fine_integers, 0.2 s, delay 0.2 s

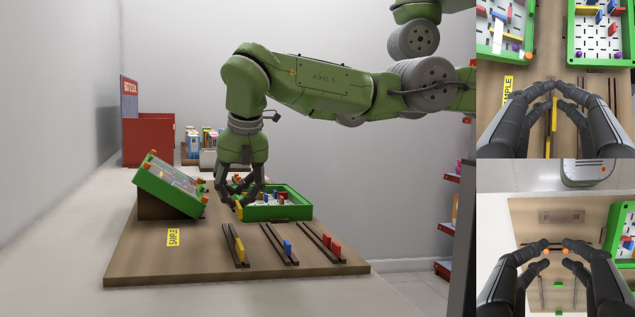R 527 -292 107, 0 0 -100, 0 100 0, 20, tips 18 -18 147, 18 18 147, -18 18 147, -18 -18 146. L 632 124 95, 1 -42 -91, -100 0 -1, 0, tips 18 6 146, 18 -7 146, -18 -10 147, -18 9 147. Base. Camera 749 858 277, -16 -98 -15, -99 16 2
52713,-29249,10672,-68,-31395,52,1978,1845,-1804,14678,1842,1773,14656,-1842,1781,14673,-1842,-1824,14646,63208,12424,9455,19838,-19839,4418,0,1842,612,14610,1842,-696,14623,-1842,-1036,14746,-1842,860,14728,0,0,0

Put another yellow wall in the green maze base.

52735,-29288,10660,-66,-31397,43,1973,1845,-1843,14675,1842,1781,14652,-1842,1790,14669,-1842,-1833,14641,59275,2713,9601,19791,-19818,4401,0,1842,373,14523,1842,-361,14510,-1842,-281,14489,-1842,93,14432,-5,-8,1
